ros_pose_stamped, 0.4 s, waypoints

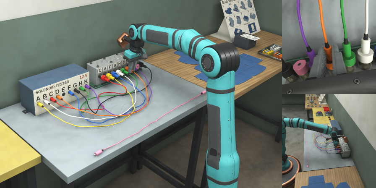R 712 -329 65, 16 -4 -99, 25 97 0, 12. Camera -126 1131 865, 41 -77 -49, -86 -50 6
pose: {position: {x: 0.7123, y: -0.3286, z: 0.0646}, orientation: {x: 0.124, y: 0.989, z: -0.010, w: 0.084}}
gripper: {position: 0.0124}

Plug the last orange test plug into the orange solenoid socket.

pose: {position: {x: 0.7120, y: -0.3280, z: 0.0637}, orientation: {x: 0.124, y: 0.988, z: -0.010, w: 0.088}}
gripper: {position: 0.0224}
